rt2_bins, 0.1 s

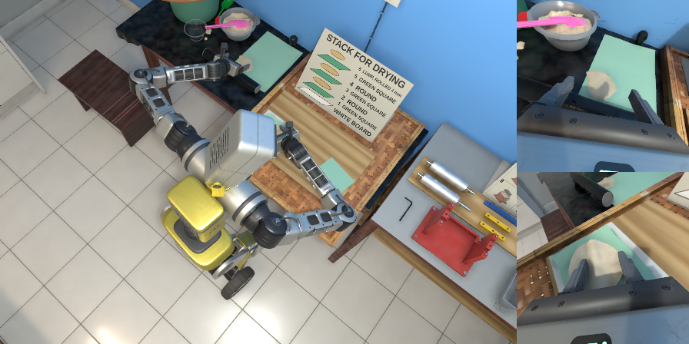R 413 106 57, 24 80 -55, 96 -28 1, 54. L 523 464 88, 79 21 -57, 26 -97 0, 100. Base. Camera -215 -386 1471, 29 26 -92, 73 -68 4

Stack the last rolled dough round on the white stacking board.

0 128 127 136 128 128 128 130 128 128 128 128 128 128 23 128 128 128
